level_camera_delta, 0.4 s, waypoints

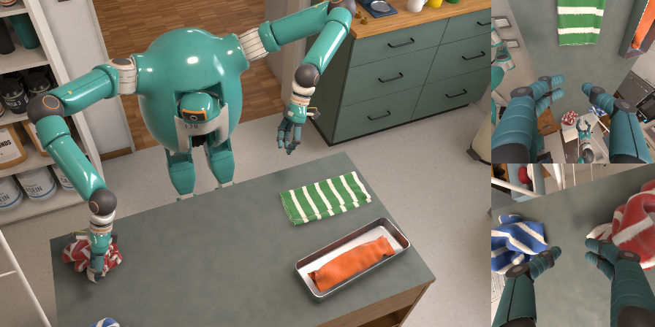R -435 1145 589, -22 90 -37, -30 30 90, 36, tips 0 -27 145, 12 26 147, -12 26 146. L 125 1022 957, -23 88 -41, 31 -34 -89, 26, tips 0 22 145, 12 -21 147, -12 -21 146. Base. Camera 2101, -1 76 66, 100 1 0

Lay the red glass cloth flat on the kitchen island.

R491523490499500501499t500500500i500500500m500500500 L500500500500500500501t500500500i500499500m500500500
